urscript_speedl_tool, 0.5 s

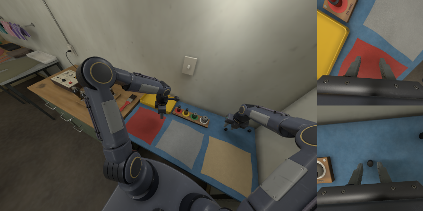R 485 650 369, 7 99 15, 89 0 -46, 35. L 22 587 431, 1 100 0, -2 0 -100, 45. Base. Camera 1540, 0 76 66, 100 0 0

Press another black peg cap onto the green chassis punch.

speedl(in_tool([0.000, 0.000, 0.000, 0.00, 0.00, 0.00]), a=5) # right
rq_move(174) # right
speedl(in_tool([-0.115, 0.025, -0.001, 0.00, 0.00, 0.53]), a=5) # left
rq_move(150) # left
set_base([0.000, 0.000, 0.000])
